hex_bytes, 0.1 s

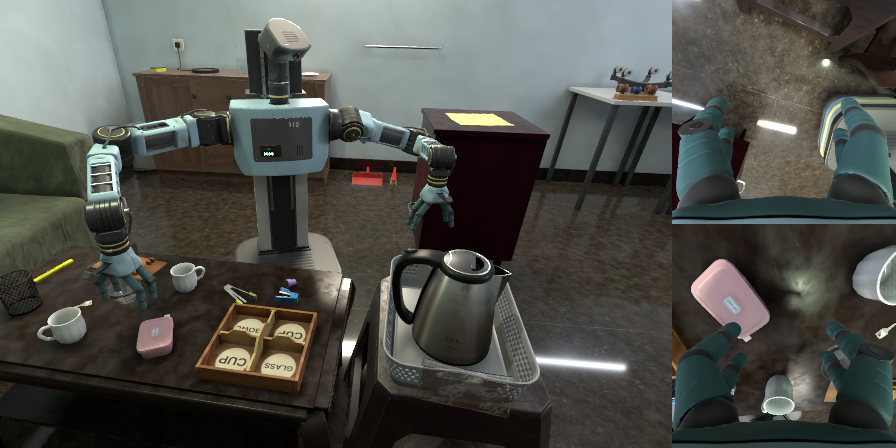R -491 586 699, -2 100 1, -97 -2 25, 87, tips 19 -52 131, 19 51 131, -19 51 131, -19 -52 131. L 319 552 1047, 0 100 0, -98 0 -22, 112, tips 19 66 131, 19 -66 131, -19 -66 131, -19 66 131. Base. Camera 1117, 1 47 88, 100 -2 0

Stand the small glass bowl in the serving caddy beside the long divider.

76E8BA77F7FD7FC7E3381800800800800800800800800800800800800800800800800800800000800800800800800800800800800800800800800800800
